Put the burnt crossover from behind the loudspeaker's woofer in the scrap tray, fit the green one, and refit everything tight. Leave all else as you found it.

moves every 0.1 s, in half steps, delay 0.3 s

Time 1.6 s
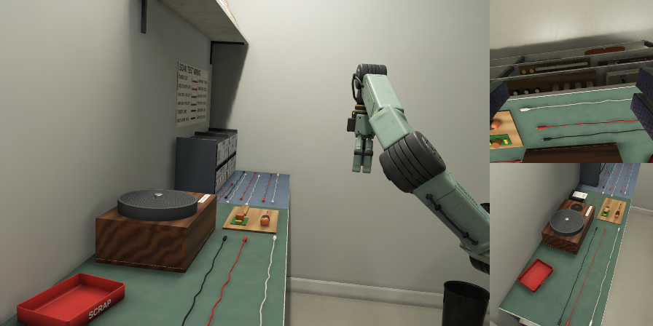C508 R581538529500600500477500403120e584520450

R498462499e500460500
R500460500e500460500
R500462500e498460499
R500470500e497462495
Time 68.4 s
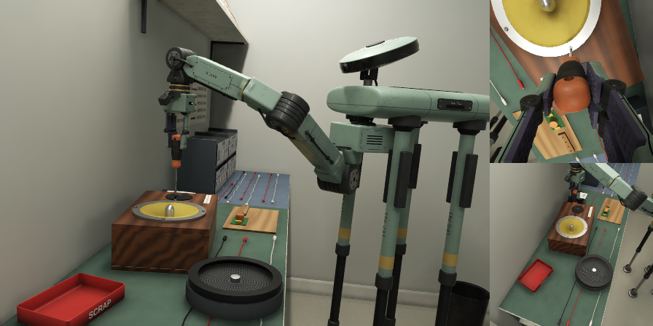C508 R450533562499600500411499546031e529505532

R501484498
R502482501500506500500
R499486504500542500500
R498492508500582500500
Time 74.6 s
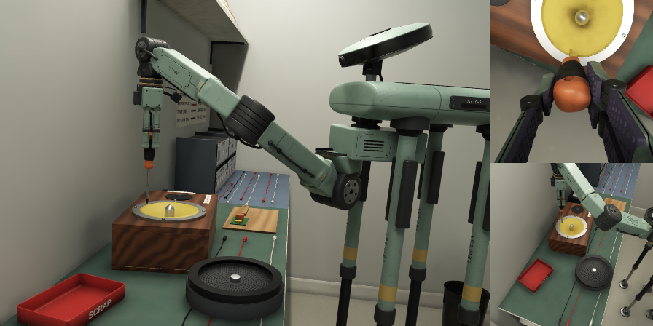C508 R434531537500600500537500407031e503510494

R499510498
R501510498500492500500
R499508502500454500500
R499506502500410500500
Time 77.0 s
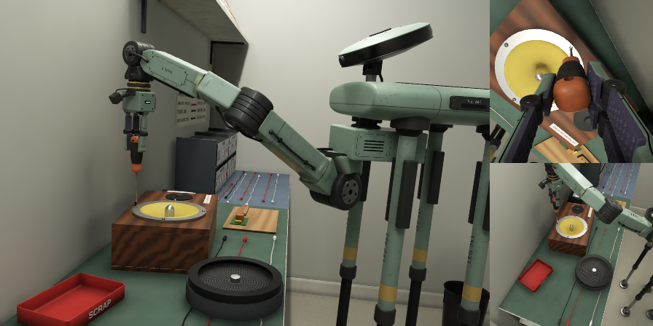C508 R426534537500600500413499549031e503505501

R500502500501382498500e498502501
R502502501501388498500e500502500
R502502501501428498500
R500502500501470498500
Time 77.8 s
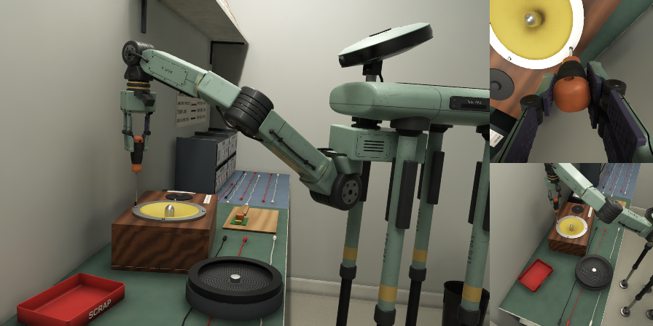C508 R426534537500600500420500440031e503505501

R502488501500548500500
R499492502500592500500
R498498501500618500500
R500500500500622500500e485522496
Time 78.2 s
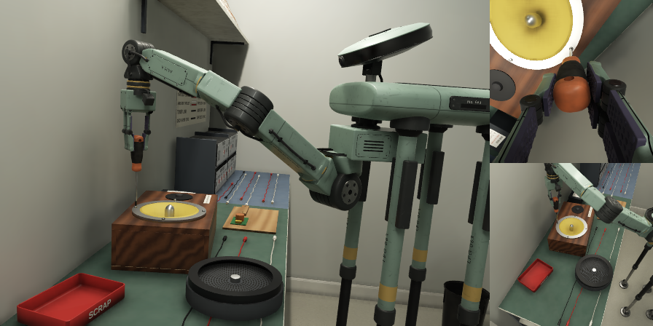C508 R426533537500600500414500450031e502505502

R500500500500622500500
R500500500500620500500
R500500500500620500500
R500500500500620500500
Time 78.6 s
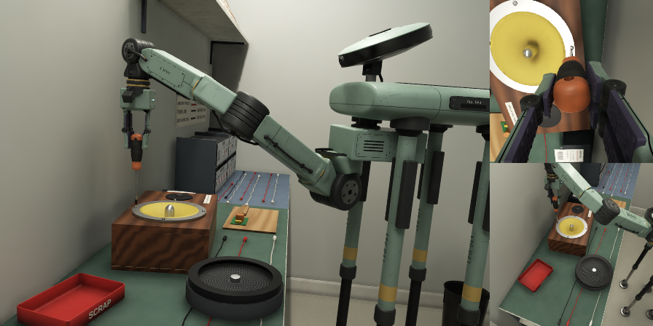C508 R426532537500600500405500531031e500509501

R500500500499620502500
R500500500500620500500
R500500500500620500500e498502499
R499500502500620500500
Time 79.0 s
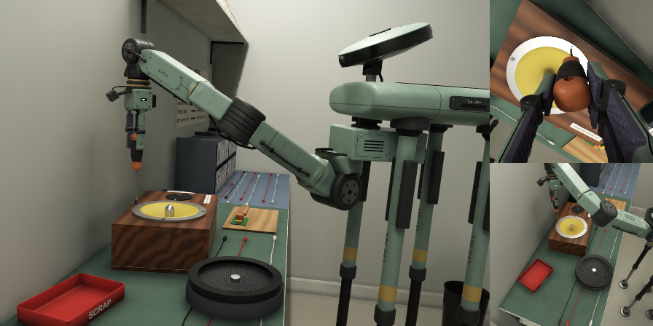C508 R426533537500600500461500592031e498512501

R500500500500622500500e502498499
R500500500500620500500
R500500500500622500500e502498499
R500500500500622500500
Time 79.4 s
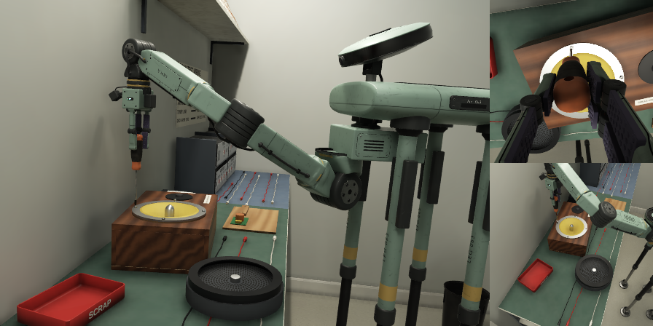C508 R426533537500600500543500590031e497512500

R500498500500622500500e504498499
R500500500500622500500
R500500500500622500500e502498501
R500500500500622500500
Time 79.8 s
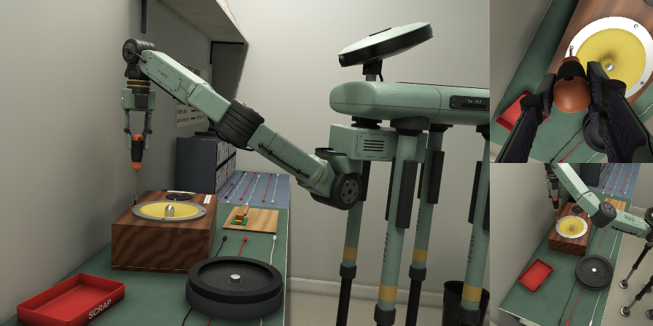C508 R426533537500600500596500526031e498512500

R500498500500622500500e502498501
R500500500500612500500
R500506500500574500500
R500512500500522500500
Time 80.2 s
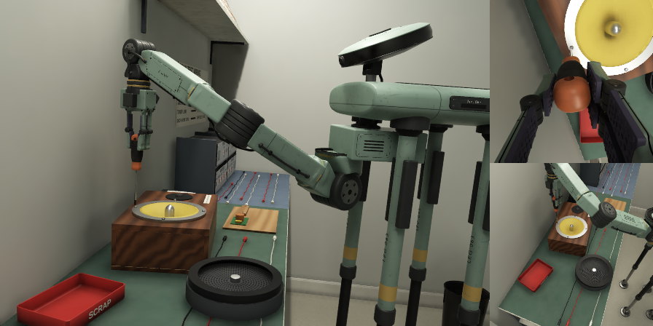C508 R426533537500600500583500444031e498513500

R500510500500458500500e508494494
R500504500500408500500
R500504500500384500500
R500504500500378500500
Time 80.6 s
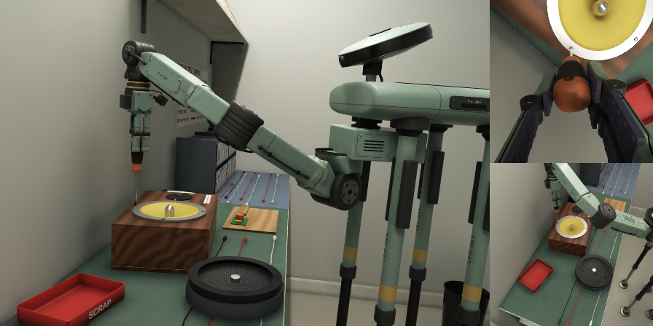C508 R426534537500600500564500423031e497514500

R498504499500378500500
R498504499500378500500
R498504499500378500500
R500504500498376499500
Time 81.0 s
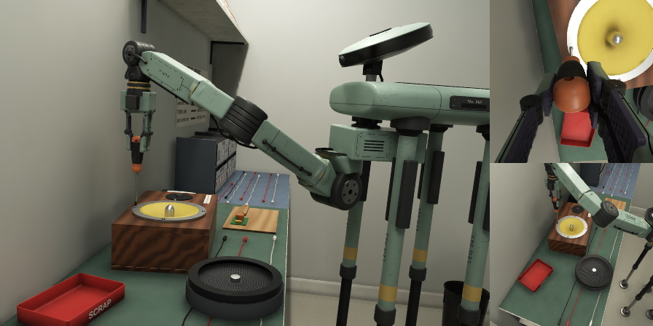C508 R426534537500600500600500503031e500510500

R500504500498380499500
R500504500498380499500
R498504499498378499500e505490505
R498504499498378499500e503496503
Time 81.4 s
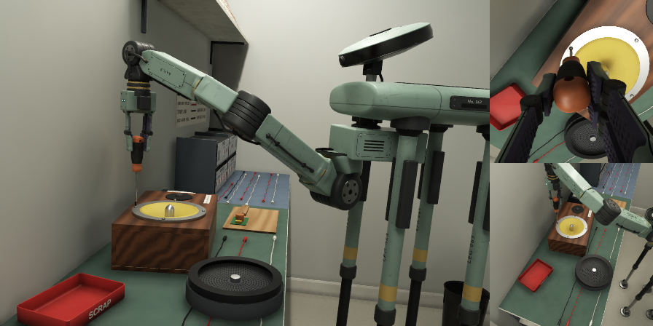C508 R426534537500600500563500578031e502506501

R500504500498378499500e500500500
R501504498498378499500e501502498
R501504498500380500500e501502498
R501504498500378500500e498500499
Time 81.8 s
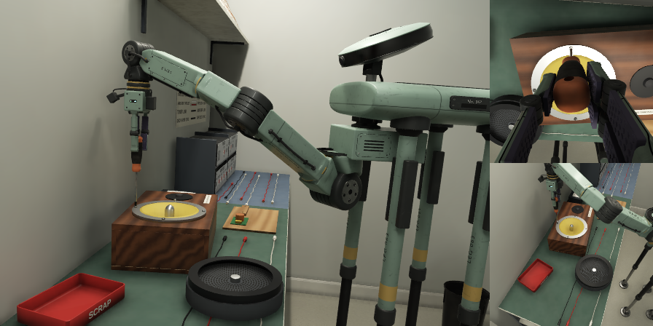C508 R426534537500600500482500598031e502505501

R500504500498378499500e498502501
R500504500499380498500
R500504500499380498500e498502501
R501504498501376498500e499504498
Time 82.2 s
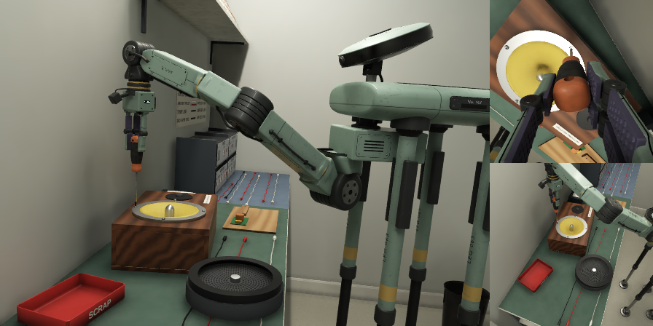C508 R426534537500600500414499551031e502505501

R501504498501378498500e498504499
R500504500501386498500e498502499
R500504500499424498500
hold
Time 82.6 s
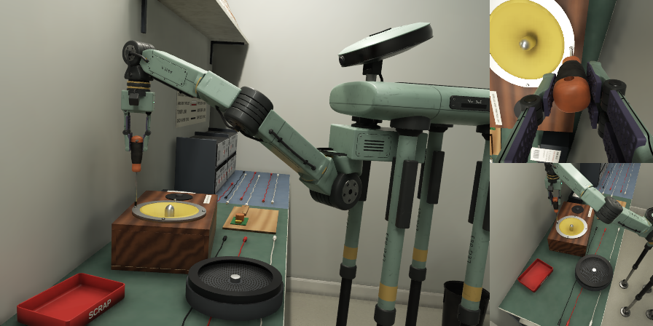C508 R426534537500600501405500469031e503505501

hold
hold
R500496500
R502490501500508500500
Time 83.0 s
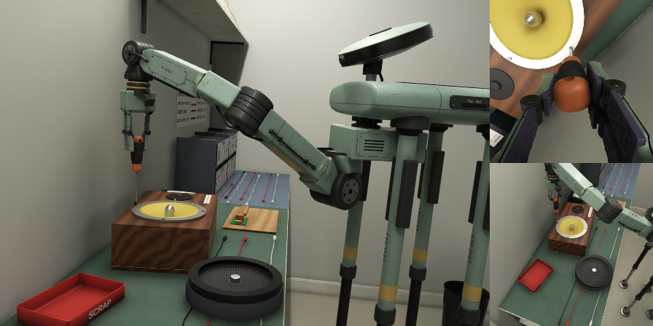C508 R426534537500600500420500440031e502505501

R502488501500548500500
R502492501500590500500e488518499
R500498500500616500500
R500502500500622500500
R500500500498622499500
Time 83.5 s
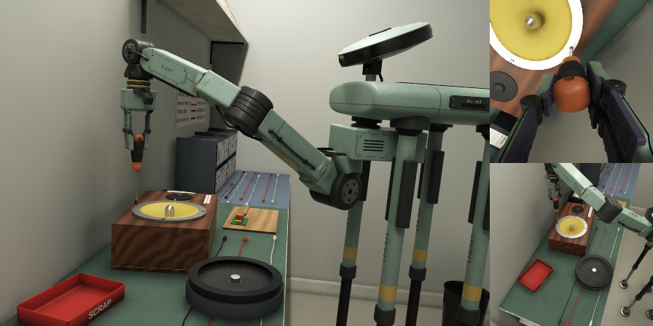C508 R426532537500600500409500458031e501506501

R500500500500620500500
R500500500500622500500
R500500500500620500500
R500500500500620500500
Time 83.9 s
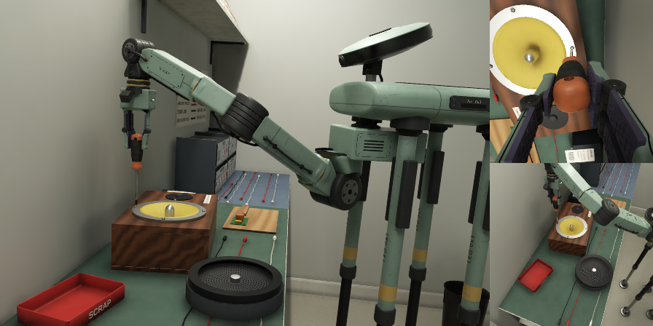C508 R426532537500600500409500541031e499510501

R500500500500620500500
R500500500500622500500e500502500
R500500500500622500500
R498500499500620500500e502498501
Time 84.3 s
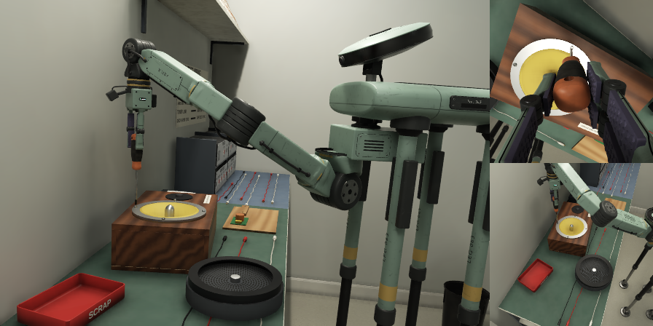C508 R426532537500600500470500595031e498512500

R498500499500622500500
R500500500500620500500e500498500
R499500502500620500500
R499498502500624500500e502498501
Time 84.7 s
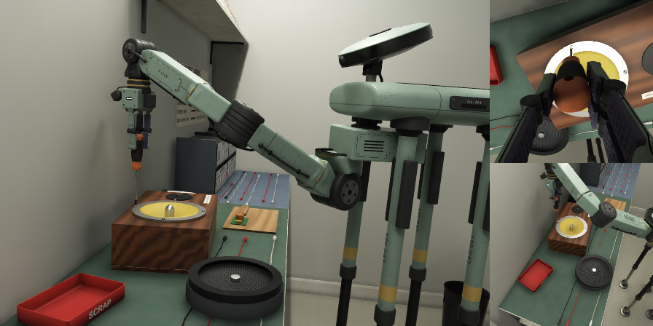C508 R426533537500600500544500590031e498512501

R500500500500622500500
R500500500500620500500e502498499
R500500500500622500500
R500498500500622500500e501496502
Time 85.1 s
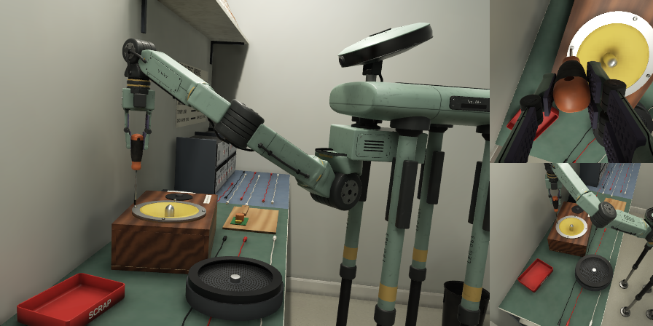C508 R426532537500600500599500516031e498512500

R502500501501612498500
R500506500500574500500
R499512502500522500500
R500510500500458500500e506494493
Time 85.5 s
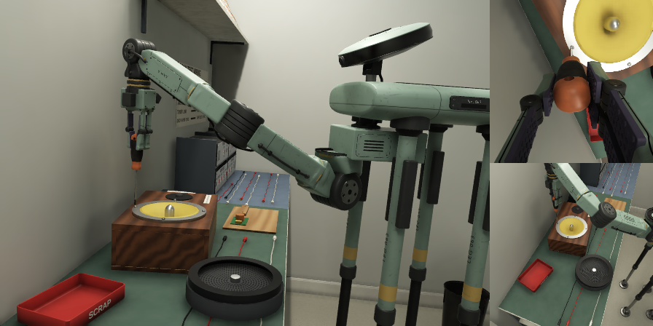C508 R426533537499600500583501444031e498513500

R500506500500408500500e509486496
R498502499500384500500
R498502499500380500500
R498502499500378500500
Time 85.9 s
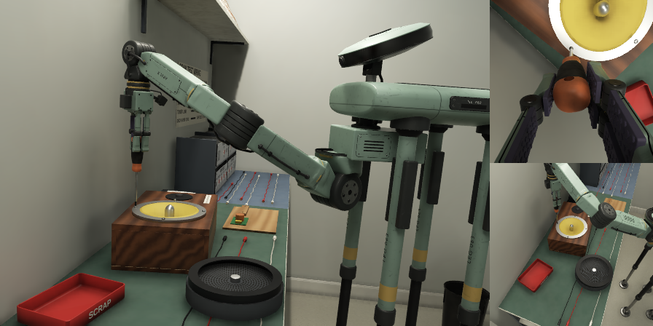C508 R426534537500600500576500435031e498512500

R501502498499380502500
R501502498499380502500
R498504499500378500500
R498502499498376499500
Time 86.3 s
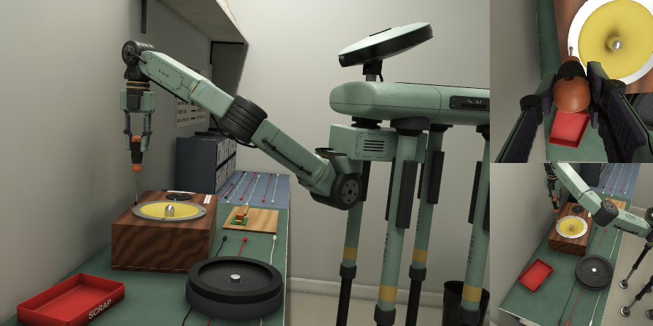C508 R426534537500600500600500504031e499510500

R500502500498378499500
R500502500498380501500e508490500
R501504498498380499500
R501502498498380499500e500500500
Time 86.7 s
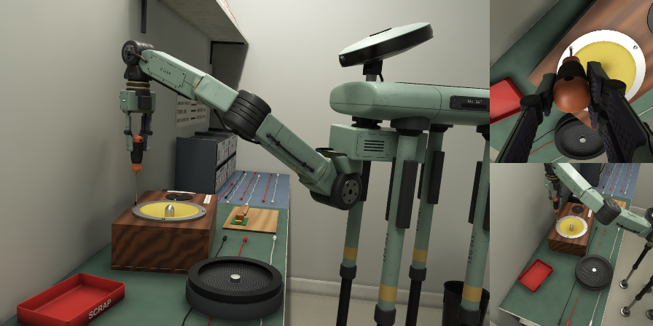C508 R426534537500600500554500584031e502506501

R500502500498380499500e498502501
R500502500498380499500e498504499
R501504498498380499500
R501504498498378499500e500500500
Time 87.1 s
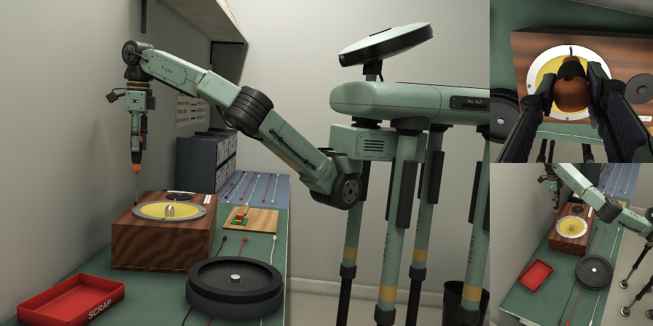C508 R426534537500600500482499598031e502505501

R500502500498378499500e498504501
R500504500499380498500
R500504500499376498500e499502502
R502504501500378500500e497504497
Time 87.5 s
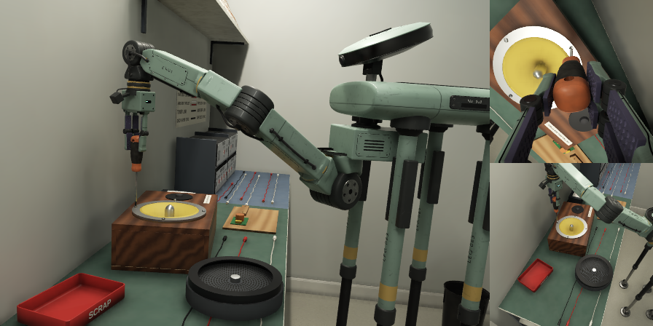C508 R426534537500600500410499543031e502505501

R500502500501386498500
R500504500501428498500e498502501
R500504500499468498500
hold
